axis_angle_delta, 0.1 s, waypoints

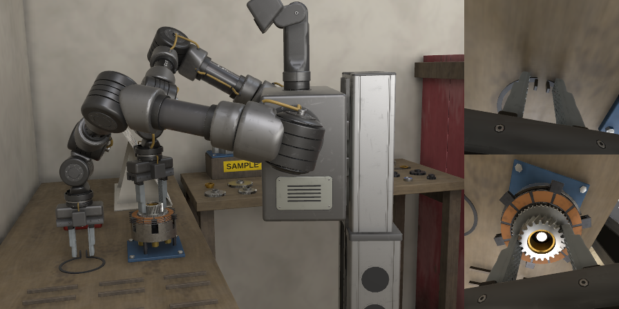R 417 -30 939, 0 0 -100, -70 -72 0, 51. L 587 25 838, 1 0 -100, -97 -26 0, 31. Base. Camera 113 1276 1293, 7 -98 -17, -100 -7 -3

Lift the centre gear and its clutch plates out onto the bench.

right position: 0.0 -0.3 3.8; rotation: 0.98 0.21 0.04 0.4; gripper: 4.2
left position: -0.1 0.0 0.1; rotation: 0.32 0.66 0.68 0.8; gripper: 3.0
base: 0.0 0.0 0.0
